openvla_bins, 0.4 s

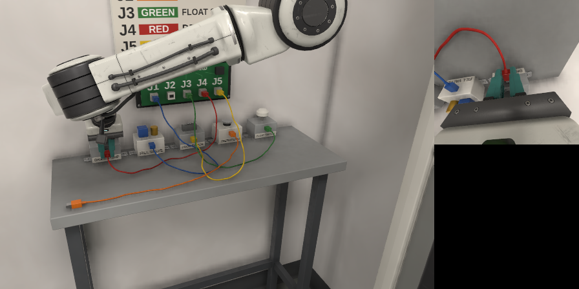R -329 22 1069, -14 72 68, -93 14 -34, 17. Base. Camera 1371, 2 -91 -42

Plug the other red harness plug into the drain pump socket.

124 123 137 129 128 129 0 128 128 128
